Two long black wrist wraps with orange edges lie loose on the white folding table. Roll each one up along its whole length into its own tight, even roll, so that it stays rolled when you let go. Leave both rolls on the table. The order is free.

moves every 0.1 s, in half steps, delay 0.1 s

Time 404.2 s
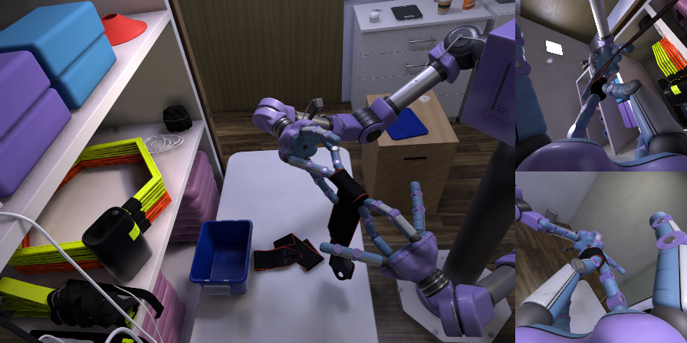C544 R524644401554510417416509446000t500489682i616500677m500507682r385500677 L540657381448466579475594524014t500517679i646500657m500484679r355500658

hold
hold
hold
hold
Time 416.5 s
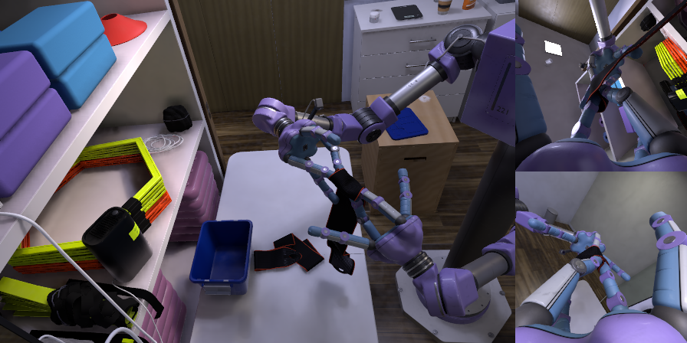C544 R524644401554510417416509446000t500489682i616500677m500507682r385500677 L535654390448466579475594524000t500509682i646500657m500490683r354500658

Lt500488492i494500505m500520491r505500504
Lt500487492i492500506m500520490r510500508
Li492500506
Li492500506r508500506
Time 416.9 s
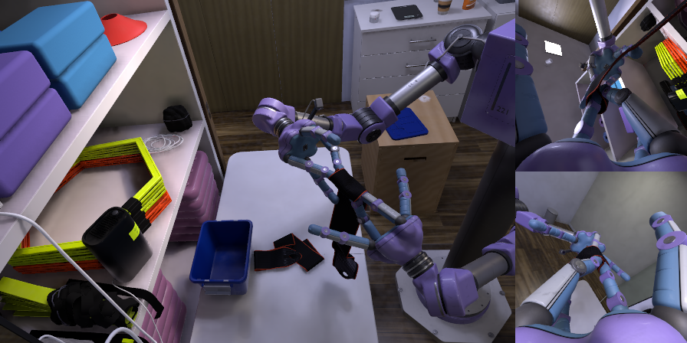C544 R524644401554510417416509446000t500489682i616500677m500507682r385500677 L535654390448466579475594524000t500510682i641500661m500492683r359500662

Li492500505r508500506
Li492500505r508500505
Li492500505r508500505
Li493500504r507500504
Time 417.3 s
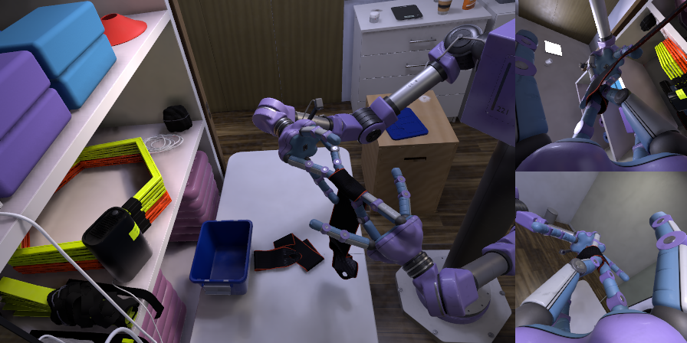C544 R524644401554510417416509446000t500489682i616500677m500507682r385500677 L535654390448466579475594524000t500510682i632500667m500491683r368500669

Li493500504r507500504
Li494500504r506500503
Li495500503r505500502
Li495500503r504500502
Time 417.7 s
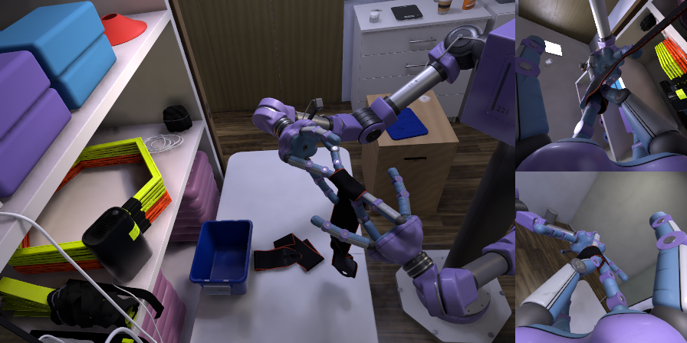C544 R524644401554510417416509446000t500489682i616500677m500507682r385500677 L535654390448466579475594524000t500510682i623500673m500491683r378500674

Li494500503r504500502
Lr504500502
hold
Li498500501
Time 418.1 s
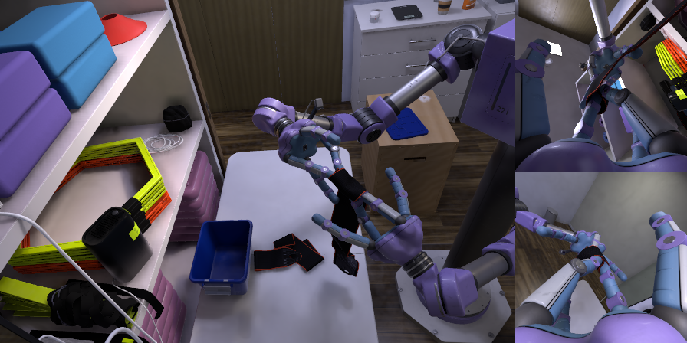C544 R524644401554510417416509446000t500489682i616500677m500507682r385500677 L535654390448466579475594524000t500510682i618500676m500491683r382500676

hold
hold
hold
hold
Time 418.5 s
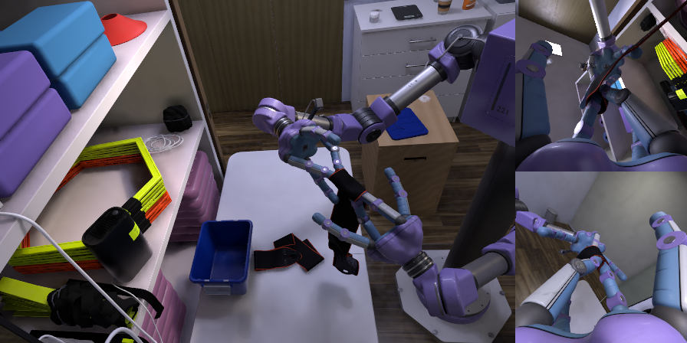C544 R524644401554510417416509446000t500489682i616500677m500507682r385500677 L535654390448466579475594524000t500510682i616500677m500491683r384500677

hold
hold
hold
hold
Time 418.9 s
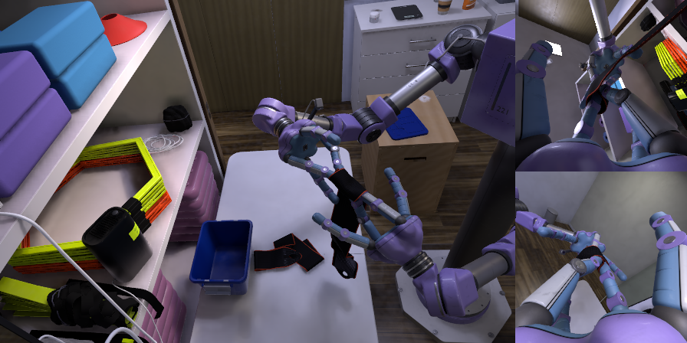C544 R524644401554510417416509446000t500489682i616500677m500507682r385500677 L535654390448466579475594524000t500510682i616500677m500491683r384500677

hold
hold
hold
hold
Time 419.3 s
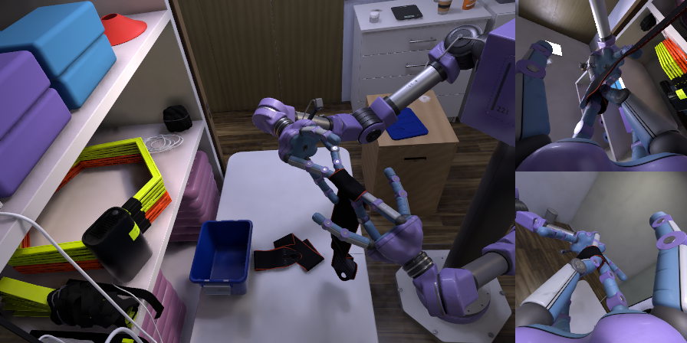C544 R524644401554510417416509446000t500489682i616500677m500507682r385500677 L535654390448466579475594524000t500510682i616500677m500491683r384500677

hold
hold
hold
hold
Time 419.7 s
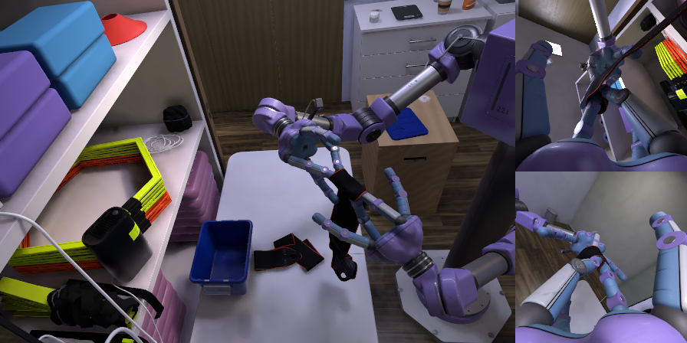C544 R524644401554510417416509446000t500489682i616500677m500507682r385500677 L535654390448466579475594524000t500510682i616500677m500491683r384500677

hold
hold
hold
hold
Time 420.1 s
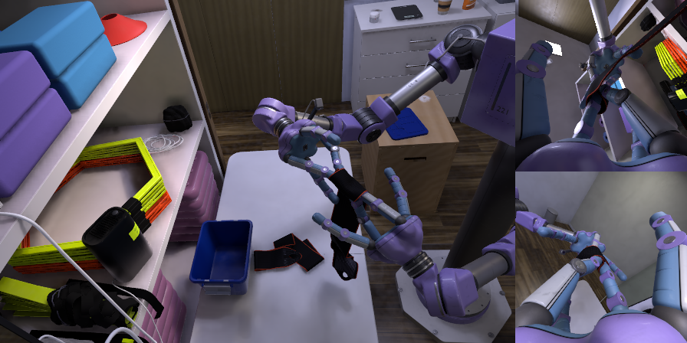C544 R524644401554510417416509446000t500489682i616500677m500507682r385500677 L535654390448466579475594524000t500510682i616500677m500491683r384500677

hold
hold
hold
hold
